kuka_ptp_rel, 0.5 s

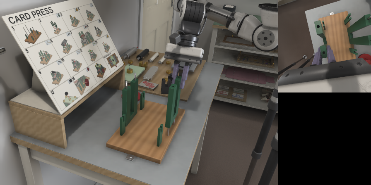R joints 18 101 -78 126 -82 73 22, 500 357 177, 1 38 -93, 100 -2 0, 16. Torso joints 618. Base. Camera 357 1095 550, 30 -82 -48, -93 -37 4

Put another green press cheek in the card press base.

PTP_REL {A1 0.02, A2 -2.02, A3 -4.80, A4 1.60, A5 -4.83, A6 -2.74, A7 1.07}
GRIP(0.1)
